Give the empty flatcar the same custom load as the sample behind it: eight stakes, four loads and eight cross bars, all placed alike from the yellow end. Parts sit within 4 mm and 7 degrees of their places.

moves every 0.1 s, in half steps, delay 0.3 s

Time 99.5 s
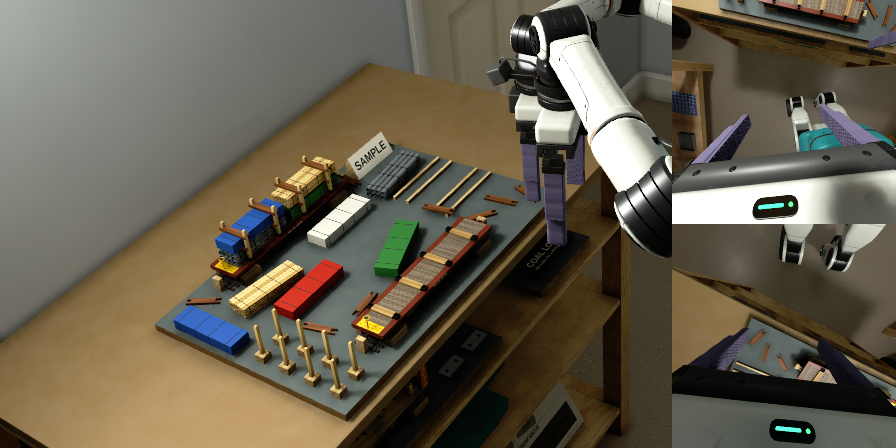C536 R546771640500600500466500406128e595715695 L544724549500600500534500594128e559672477

hold
B500500503
B500500512
B500500524
R499500498 B500500535
L501500497 B500500545
R499500498 B500500555
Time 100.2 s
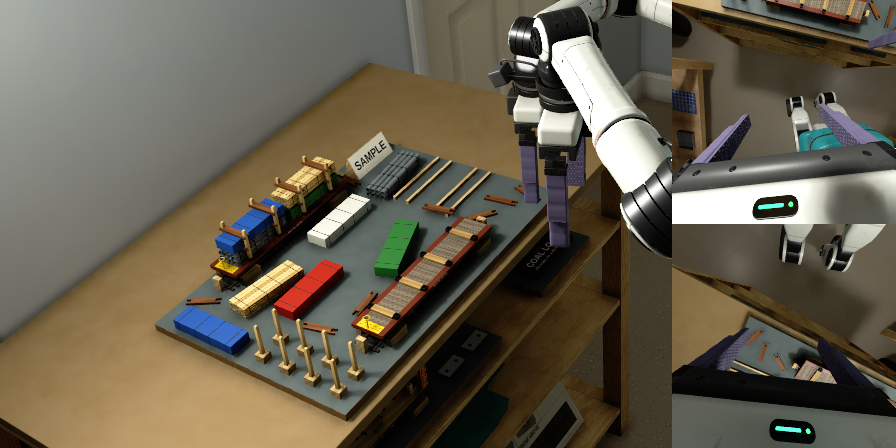C536 R545771638500600500469500405128e594715695 L544724547500600500532500595128e560672476

B500500563
B500500569
B500500574
B500500577
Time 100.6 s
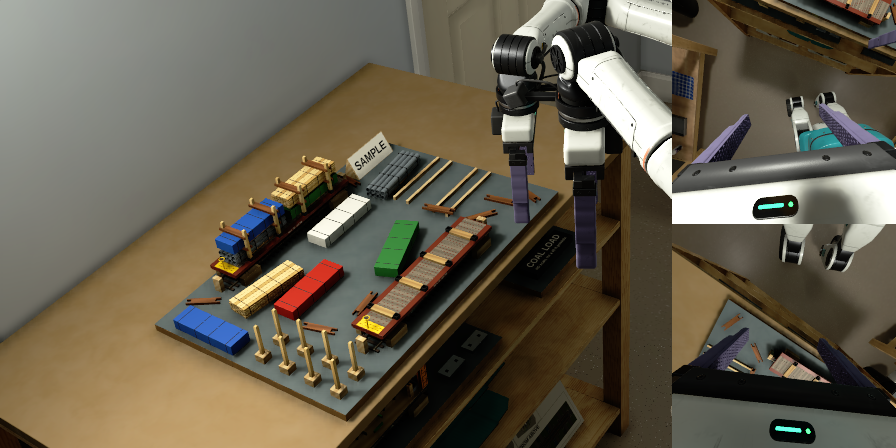C536 R536771624500600500483500401128e578715688 L549724534500600500517500598128e573672467

B500500577
B500500576
B500500574
B500500570
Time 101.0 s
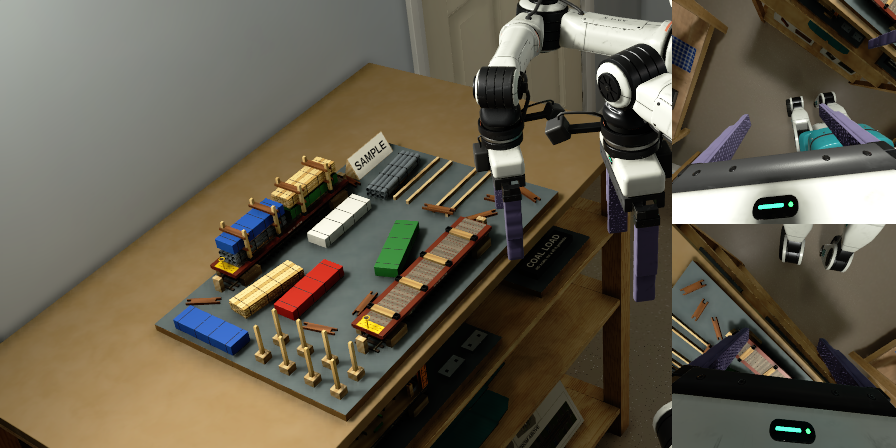C536 R527771600500600500505500400128e554715673 L560724516500600500495500600128e598672456

B500500563
L500500500 B500500555
B500500546
B500500536
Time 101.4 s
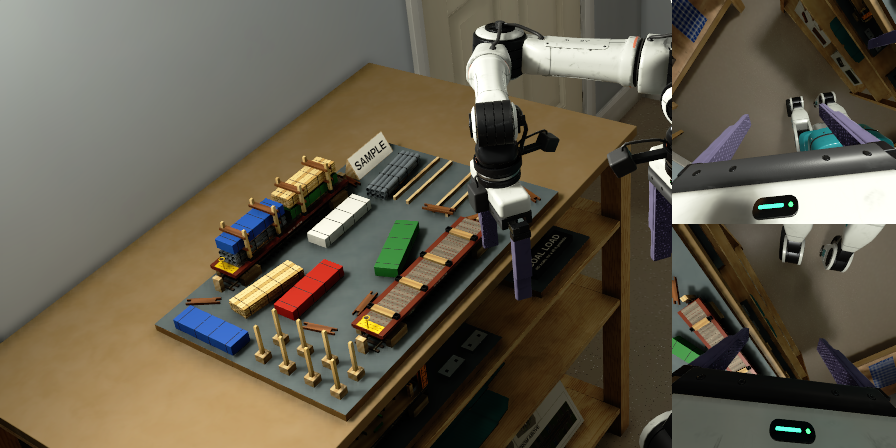C536 R524771576500600500527500404128e533715652 L574724501500600500473500596128e625673451

B500500525
L498500501 B500500514
R499500503 B503500504
B513500499
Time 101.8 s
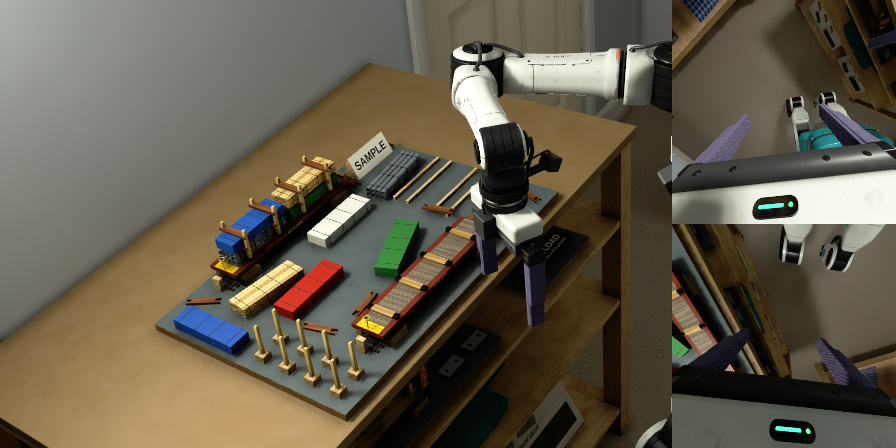C536 R524771563500600500539500408128e523715637 L583724494500600500462500592128e643673451

B527500499
L495502498 B540500500
B551500500
B558500499
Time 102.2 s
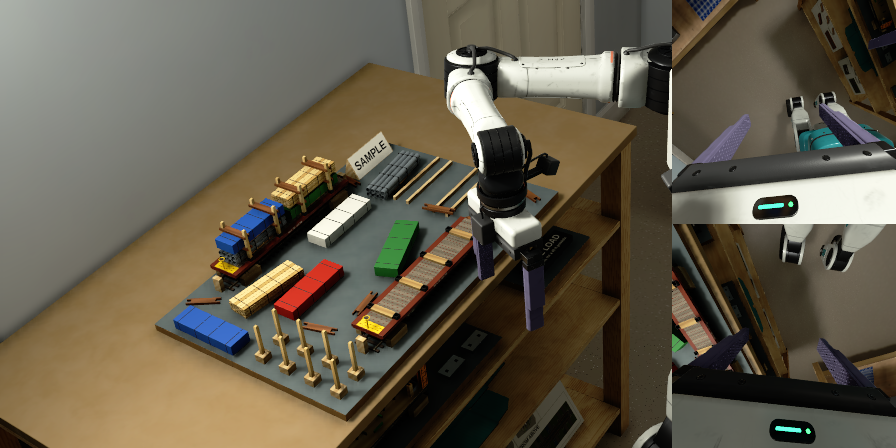C536 R522770560500600500541500409128e519715634 L582724492500600500459500591128e643672451

B561500499
B559500500
B555500500
B547500499
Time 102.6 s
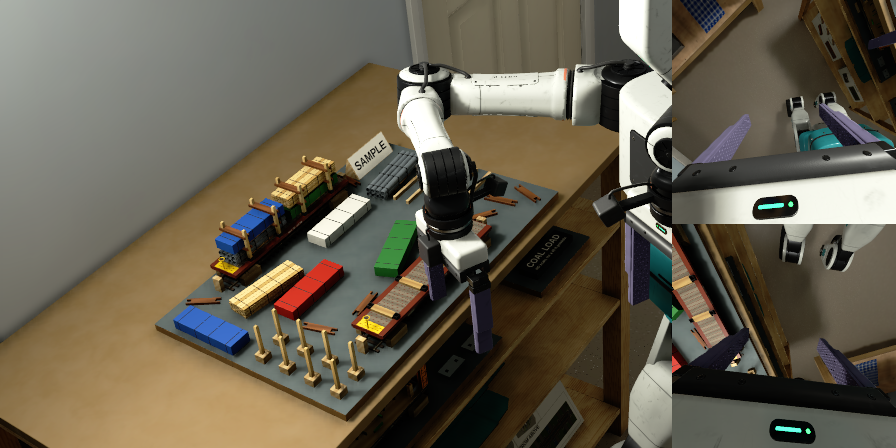C536 R503771552500600500540500409128e500715626 L564724484500600500460500591128e624672442

B537500499
B524500500
B511500500
B502500494
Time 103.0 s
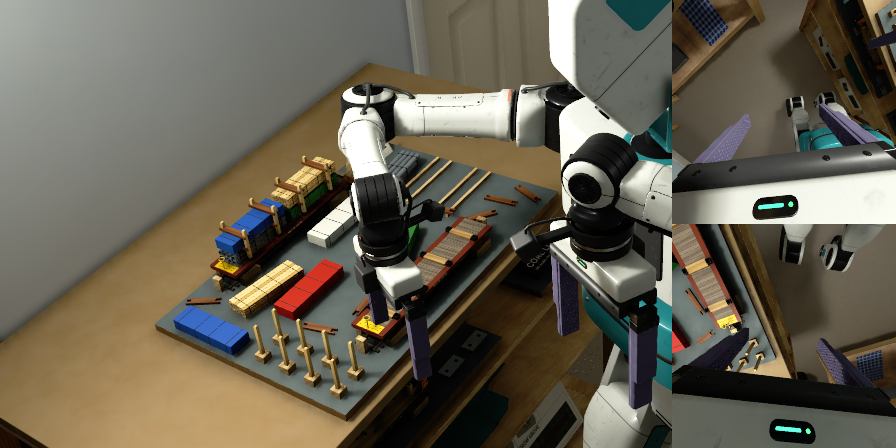C536 R481771542500600500540500408128e478715616 L541724474501600500460500592128e602672432

B501500482
B505500468
R496502502 B509500455
L496502500 B511499444
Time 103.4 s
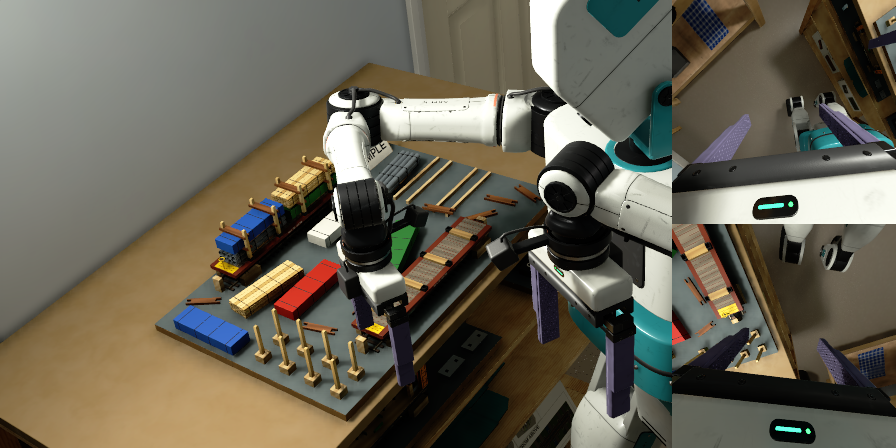C536 R475771540500600500540500408128e473715614 L535724472501600500460500592128e595672430

R501500502 B512499436
L499498503 B513499430
B514499427
B513499427
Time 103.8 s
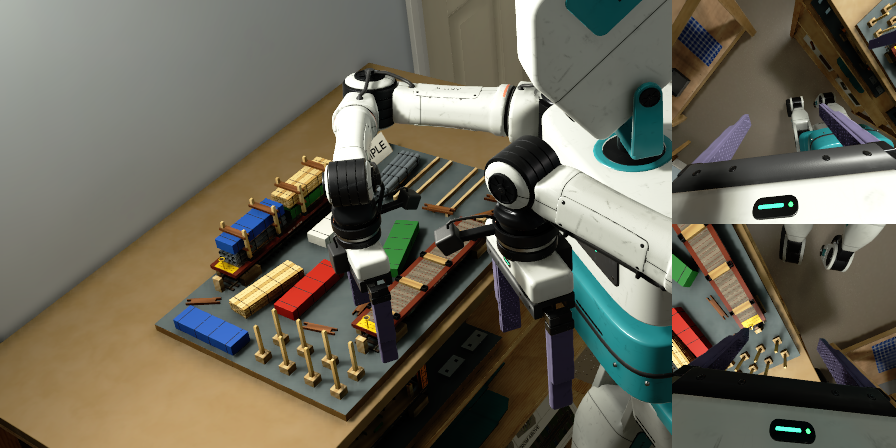C536 R471771556500600500525500403128e479715627 L520724479500600500475500597128e577672428

R501500502 B513500429
R501500502 B512500434
B510499442
B508499453
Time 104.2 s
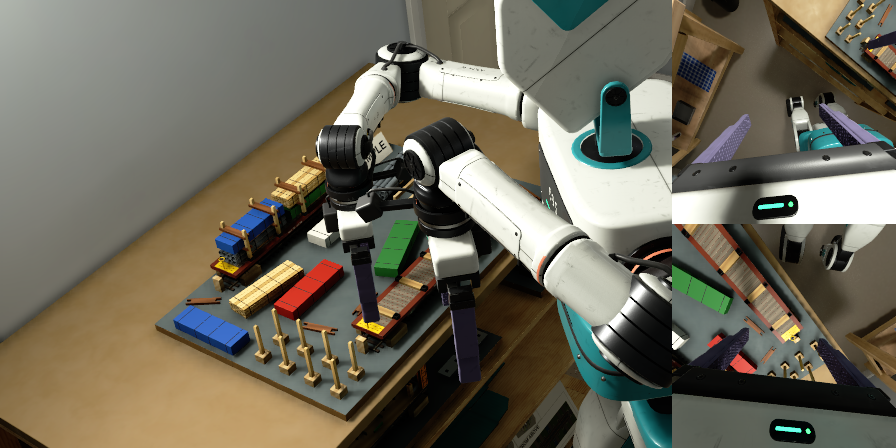C536 R469771579500600500504500400128e492715647 L500724494501600500497500600128e544672432

B506500464
R501498497 B504500477
L501502497
R499500498 B501500498
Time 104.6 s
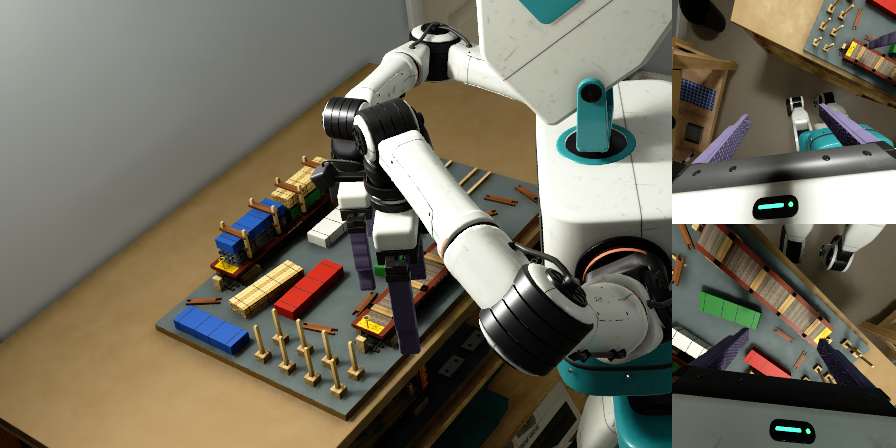C536 R472771596500600500487500401128e507715660 L488724507501600500513500599128e520672439

R499500498 B500500499
B501500496
B501500495
B501500493
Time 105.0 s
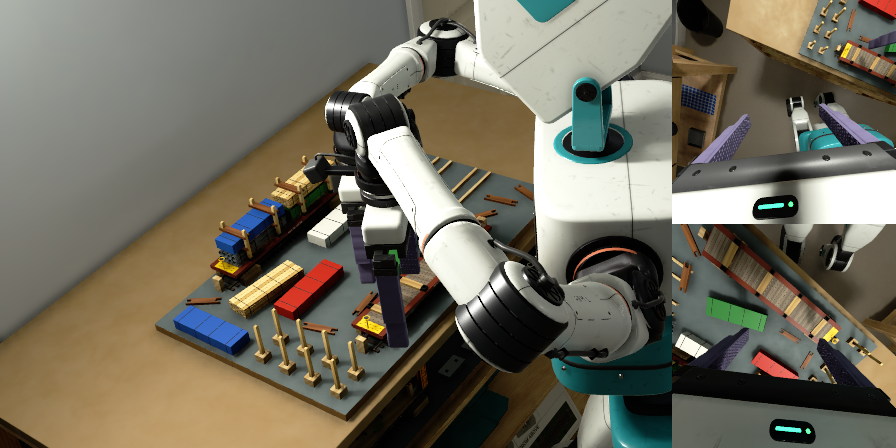C536 R472771599500600500484500401128e510715663 L486724509500600500516500599128e514672442

B501500492
B502500490
B502500489
B502500488
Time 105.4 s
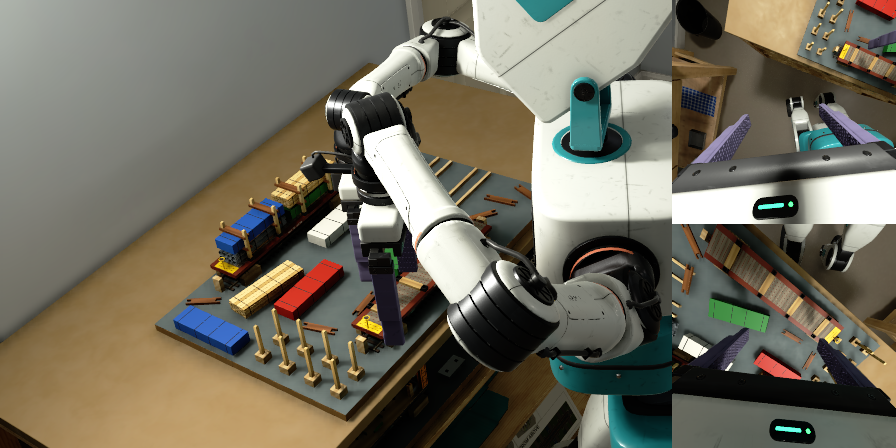C536 R473771601500600500482500402128e511715664 L485724511500600500518500598128e512672442

B503500487
B503500486
B503500485
B503500484
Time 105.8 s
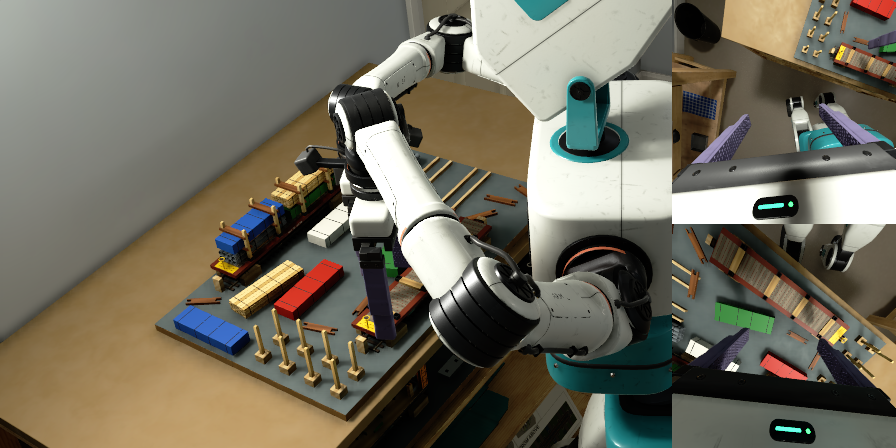C536 R474771604500600500479500402128e514715666 L483724514500600500521500598128e508672444

B503500484
B503500484
B503500483
B503500482
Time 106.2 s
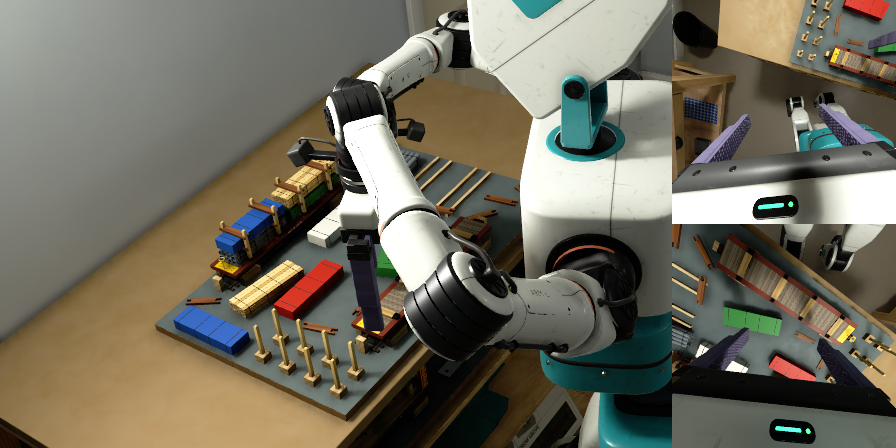C536 R475771609500600500475500403128e518715668 L480724518500600500526500597128e502672448

B503500482
B503500482
B503500483
B503500483
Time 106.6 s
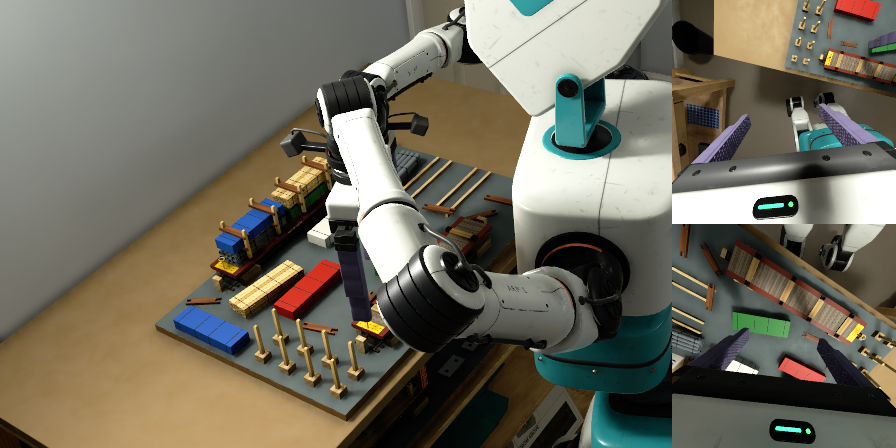C536 R477771614500600500469500405128e523715671 L477724523500600500531500595128e495672452

B503500483
B503500484
B503500485
B503500485
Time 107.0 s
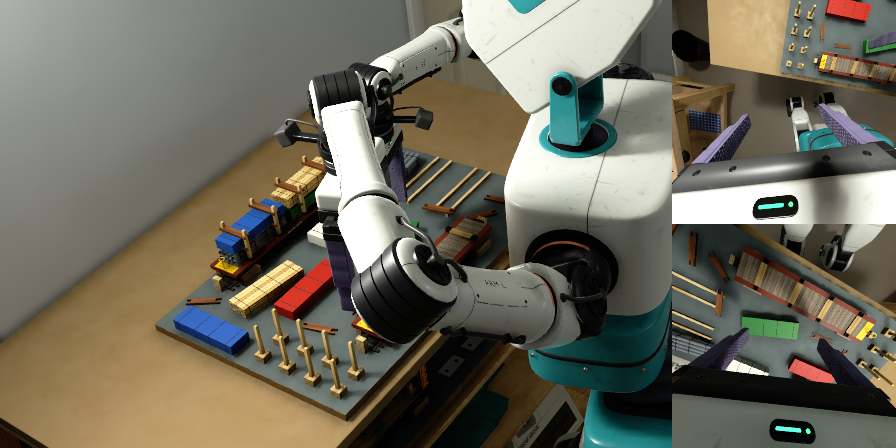C536 R479771619500600500464500407128e529715673 L475724528500600500536500593128e489672456

B502500486
B502500487
B502500489
B502500490
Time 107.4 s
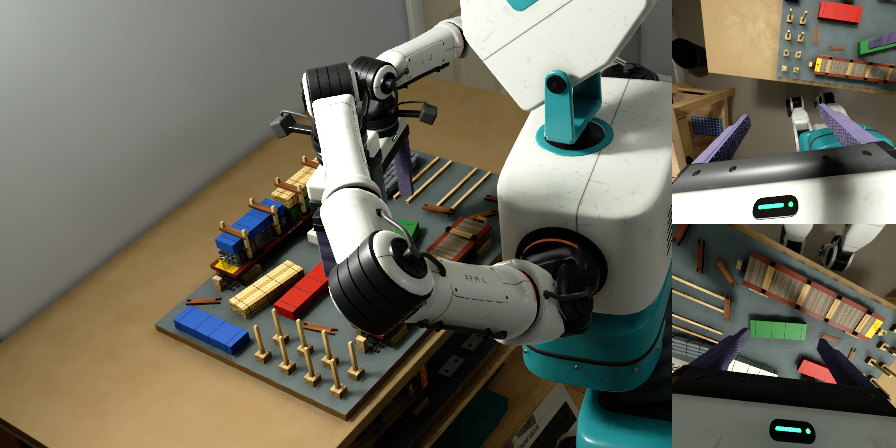C536 R481771623500600500460500408128e533715676 L473724533500600500540500592128e483672460

B502500491
B501500492
B501500493
B501500495
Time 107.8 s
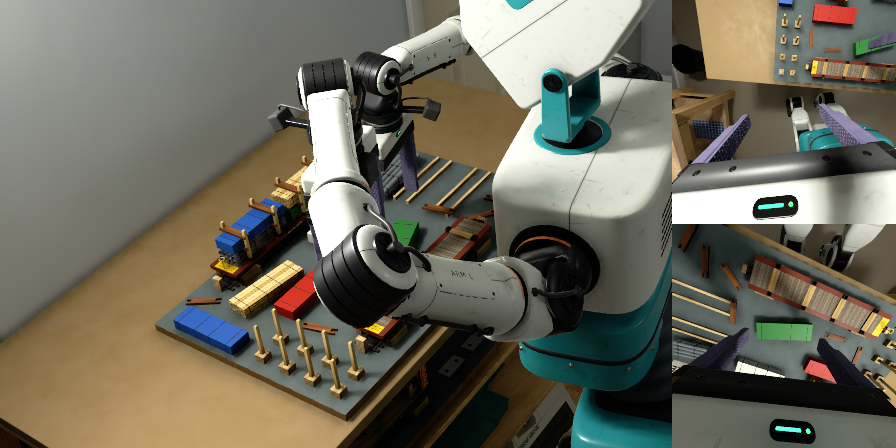C536 R483771626500600500457500410128e537715677 L471724537500600500543500590128e479672463

B501500497
hold
hold
hold
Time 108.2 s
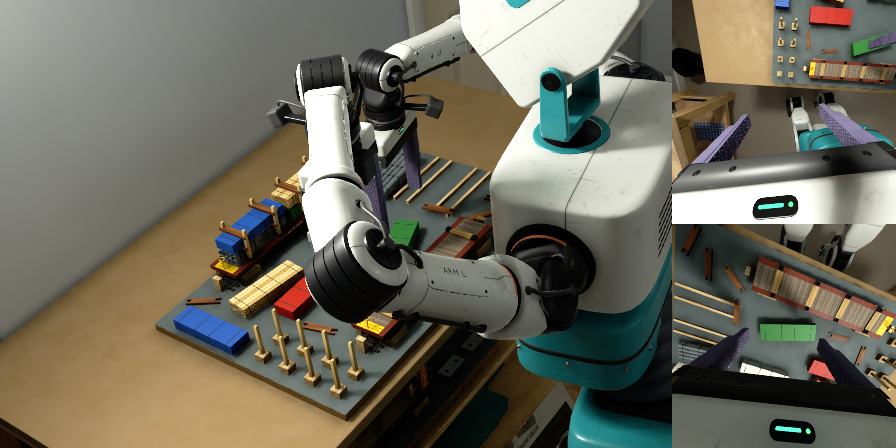C536 R484771628500600500455500410128e539715678 L471724539500600500545500589128e477672465

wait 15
B500500496
B500500482
B500500465
R502500504 B500500455
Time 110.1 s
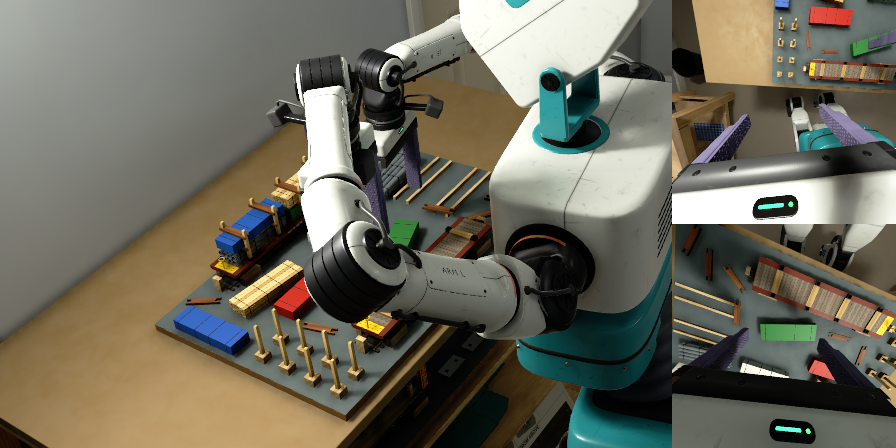C536 R484771628500600500455500411128e539715678 L471724539500600500545500589128e477672466

B500500457
B500500469
hold
R498500496
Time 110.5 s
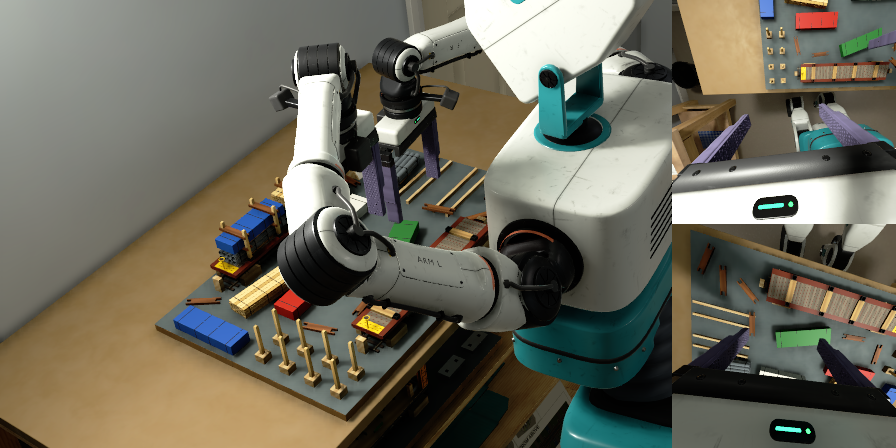C536 R493771637500600500446500416128e551715679 L470724549500600500554500584128e470672474

hold
hold
hold
R500486500500500500460 L498512501500500500460
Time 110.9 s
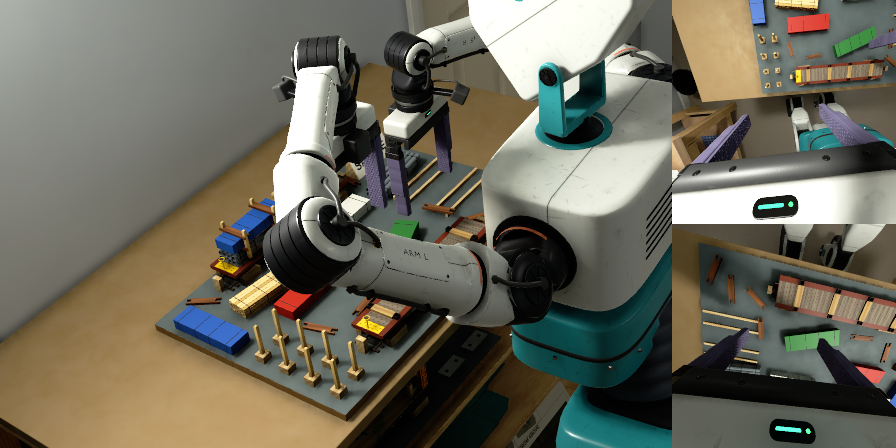C536 R496771639500600500443500418128e558715680 L470724552500600500557500582128e465672479

R499470503500502500460 L496526500500500500460
R498466514500514500460 L491548500500502500460
R497470529500530500500 L485568501500504500500
R496482549500550500460 L480578501500504500460e481528494
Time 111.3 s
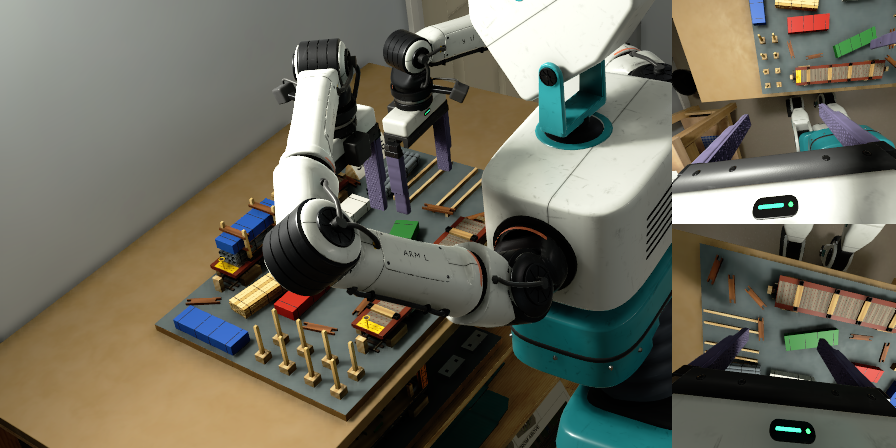C536 R496769639500600500443500418128e557715680 L470726552500600500557500582128e465673479

R495494564500564500460 L474580502500504500460e484526495
R494500571500570500500 L474578502501506502460e482528496
R492500572500570500500 L476578501501506502469e480530497
R494500571500570500500 L482580500e482528500
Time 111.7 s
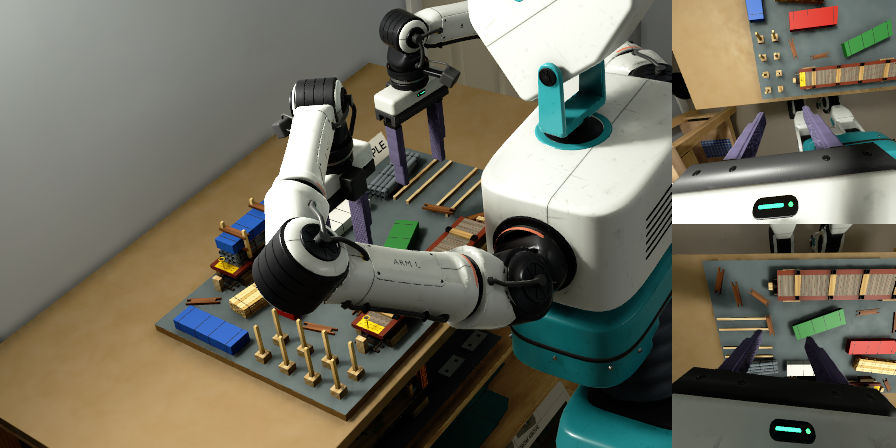C536 R495764647500600500422500437070e560712680 L466741552500600499559500581059e461678478

R495502573502572499500 L488580502e483526502
R495500573502572499500 L494578501e484524504
R494500571501570502500 L497574499e484524504
R493500569501568502500 L500554500e487522505
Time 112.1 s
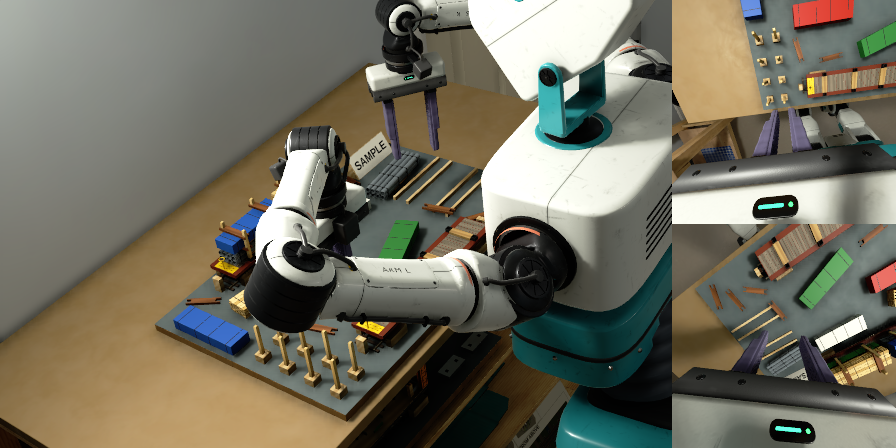C536 R494764662500600499401500486058e564712682 L461758552500600499562500579018e457684478

R495500564502564499500 L500532500e489520501
R496500545502546499500 L500514500e492516497
R498500526503526501500 L500504500e495512496
R499500512501512502500
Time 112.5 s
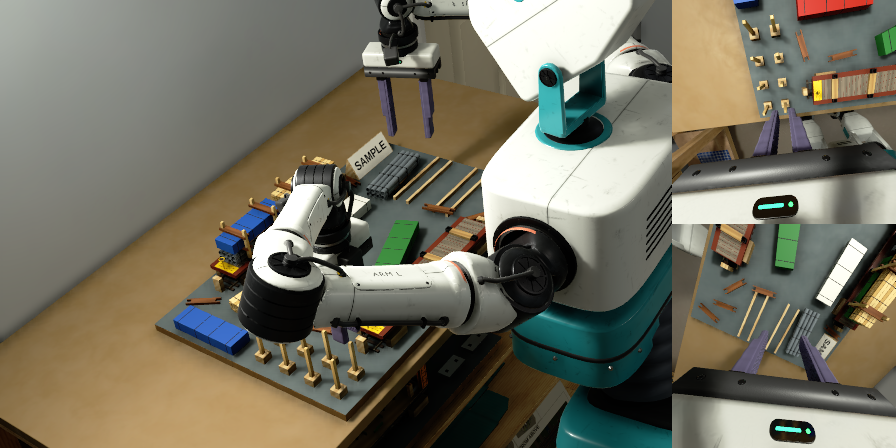C536 R492764678500600499408500538058e566712682 L461772552500600500561500579018e454689479

L500500500
L500500500500502500500
hold
hold
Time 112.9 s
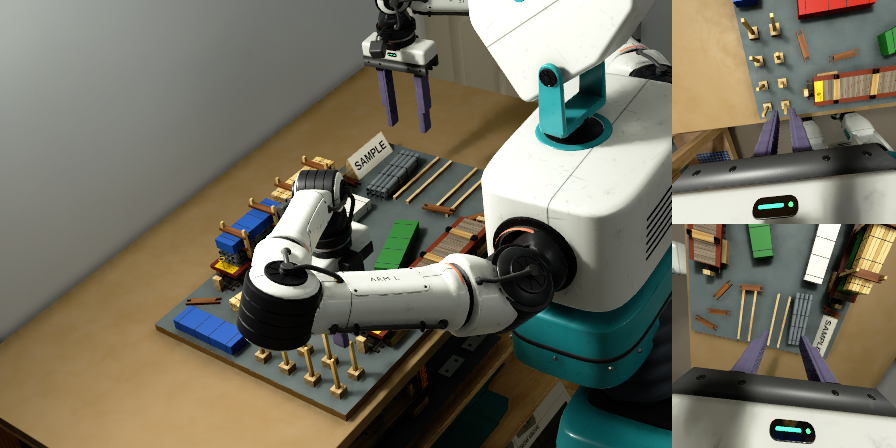C536 R492764683500600500416500555058e566712682 L461773552500600500561500579018e453692479

L504506503
L505514504
L504526503500502500500
L500532500
